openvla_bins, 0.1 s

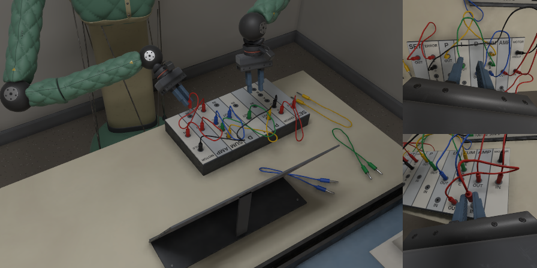R -50 -119 1575, 64 77 5, -61 55 -57, 13. L 181 -155 1460, 9 89 45, -95 21 -22, 29. Camera 1938, 0 -72 -70

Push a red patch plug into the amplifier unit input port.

128 128 128 128 128 128 1 128 128 128 128 128 128 67
